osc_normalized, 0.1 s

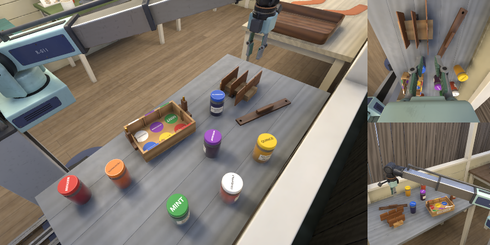R 654 -665 231, 0 0 -100, -1 -100 0, 28. Base. Camera 10 -925 621, 46 46 -76, 66 -75 -6

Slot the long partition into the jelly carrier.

[0.011, 0.006, -0.136, 0.000, 0.000, 0.000, 0.42, 0.000, 0.000, 0.000]
